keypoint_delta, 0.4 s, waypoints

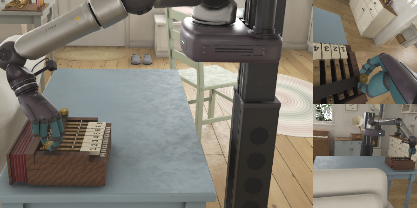R -260 529 1073, 0 100 0, 76 1 -65, 19, tips 15 30 124, 24 63 125, 7 65 125, -10 40 59, -21 40 53. Base. Camera 1431, 1 36 93, 100 -2 0

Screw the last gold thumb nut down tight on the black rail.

R501500500534500500467500502t501517494i498494498m499490496r500501499l500501499 B500500500
